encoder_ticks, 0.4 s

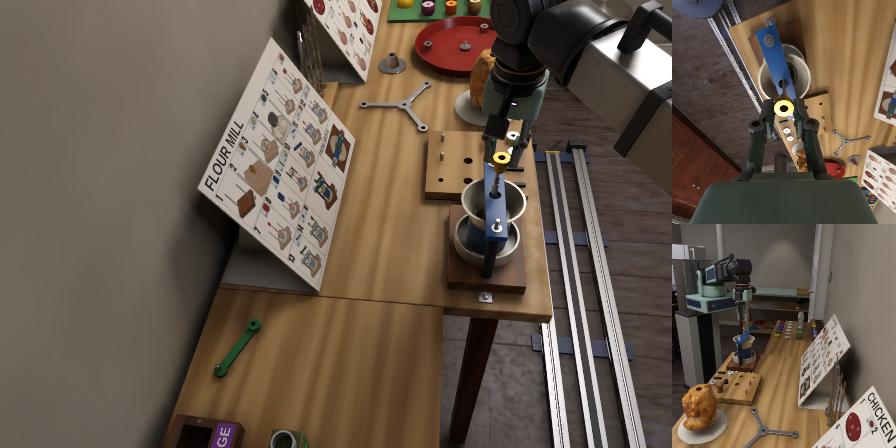R joints 22 99 69 67 0 -98 -128, 596 -224 247, 0 0 -100, 96 27 0, 24. Torso joints 695. Camera 377 333 779, 48 -44 -76, -76 -64 -11
2302,3170,69,67,2048,928,591,24,695

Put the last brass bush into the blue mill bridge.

2301,3136,66,65,2048,962,591,15,695
